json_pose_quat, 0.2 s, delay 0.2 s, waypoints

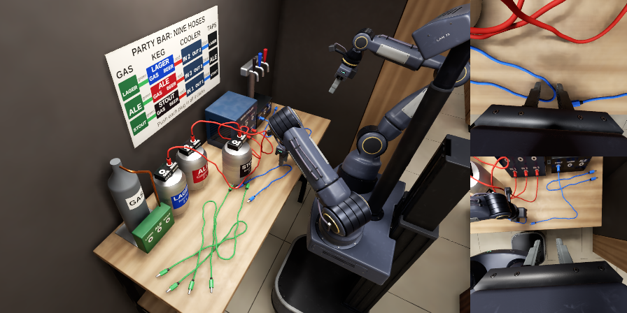R 278 -330 1162, 26 1 -97, 3 -100 0, 31. L 392 -160 811, 0 1 -100, -9 -100 -1, 31. Base. Camera 106 814 1759, 36 -64 -68, -86 -50 1
{"right": {"position": [0.278, -0.330, 1.162], "rotation": [0.004, -0.991, -0.013, -0.132], "gripper": 0.031}, "left": {"position": [0.392, -0.160, 0.811], "rotation": [0.003, -0.999, 0.047, 0.002], "gripper": 0.031}, "base": [0.000, 0.000, 0.000]}

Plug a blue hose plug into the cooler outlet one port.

{"right": {"position": [0.296, -0.326, 1.159], "rotation": [0.013, -0.982, -0.136, -0.131]}, "left": {"position": [0.383, -0.149, 0.877], "rotation": [0.002, -0.999, 0.047, 0.001]}}
